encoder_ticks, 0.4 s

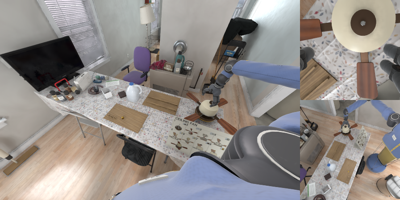R joints 77 92 -92 99 -69 -7 -79, 535 -808 1006, 11 -7 -99, -99 9 -12, 118, tips 0 -73 177, 15 67 178, -15 67 178. Torso joints 881. Base. Head -23 46. Camera 127 -43 1698, 64 -27 -72, -39 -92 -1
2922,3098,997,3175,1267,1966,1152,118,0,-73,177,15,67,178,-15,67,178,881,0,0,2048,1788,2569

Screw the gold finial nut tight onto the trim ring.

2872,3084,985,3343,1384,1733,1193,88,0,-61,177,15,47,178,-15,47,178,881,0,0,2048,1789,2569
